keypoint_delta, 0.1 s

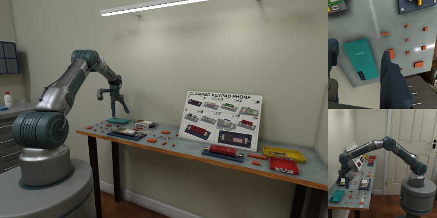R -348 328 1272, -4 100 -6, -83 -6 -56, 90. Base. Camera 405, 0 22 98, 100 -1 0

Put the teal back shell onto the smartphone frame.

R488509529475502522522497472 B500500500
